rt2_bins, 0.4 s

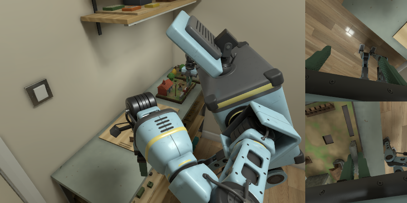R 196 -537 75, -1 0 -100, -91 42 1, 10. L 408 301 244, -1 0 -100, 0 -100 0, 110. Base. Camera 330 702 741, 10 -82 -56, -100 -9 -4

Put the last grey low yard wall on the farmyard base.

0 128 128 115 128 128 128 255 128 128 128 128 128 128 0 128 128 128
